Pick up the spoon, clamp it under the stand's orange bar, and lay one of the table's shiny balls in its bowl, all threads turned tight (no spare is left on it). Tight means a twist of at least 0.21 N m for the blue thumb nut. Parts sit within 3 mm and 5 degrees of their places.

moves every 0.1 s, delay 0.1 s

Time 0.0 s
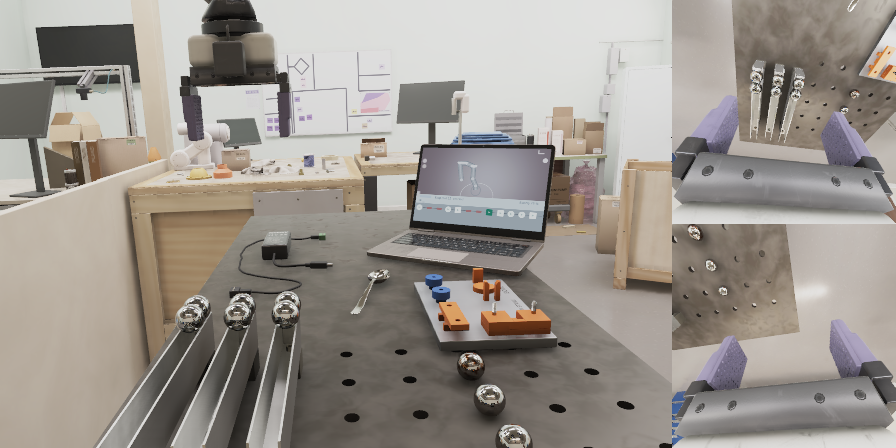C513 R586506354500600500600500503094e619423289 L472511405500600500600500503094e402445367

hold
B504500503
B515500509
B530500518
B543499527
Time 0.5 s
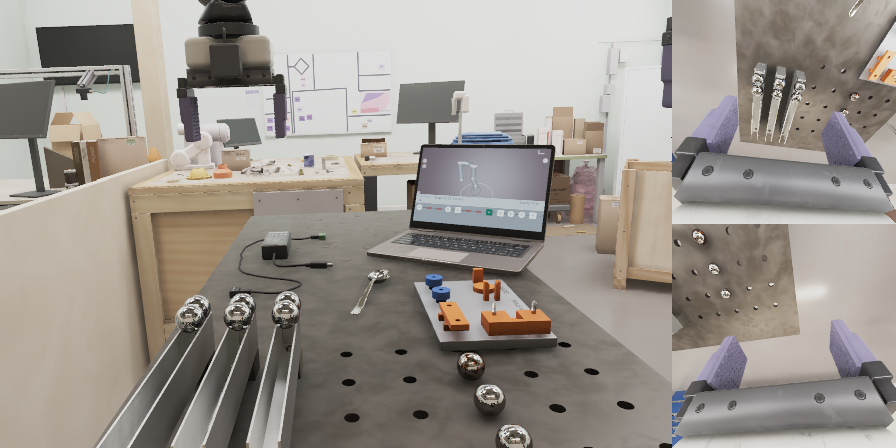C513 R584506360500600500600500504094e619423293 L470511408500600500600500504094e401445369

B553498533
B559497537
B561496538
B557494536
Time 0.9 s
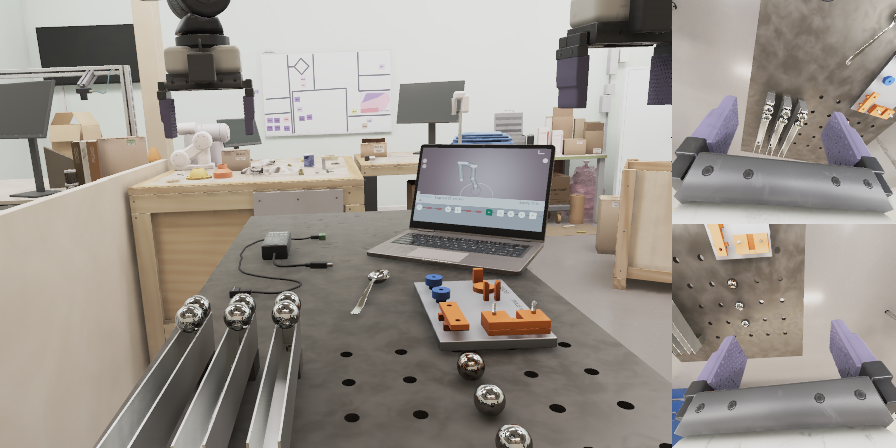C513 R574506395500600500599500514094e616423329 L456511431500600500599500515094e392445384

B550493532
B540493526
B525495518
hold
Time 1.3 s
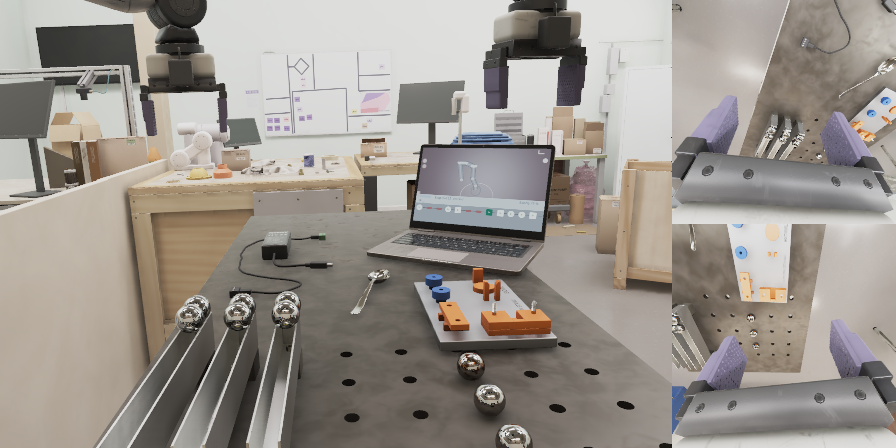C513 R564505425500600500597500523094e611423365 L443511450500600500597500523094e383445398

hold
hold
hold
hold
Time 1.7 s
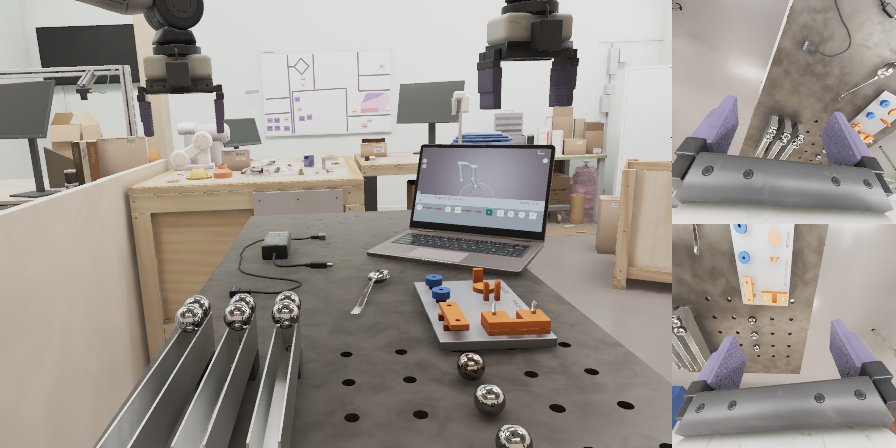C513 R564506425500600500597500524094e610423369 L442511450500600500597500524094e382445399

hold
R497504501500502500496e501526490
R492508503500503500500e498547488
R485512505500504500487
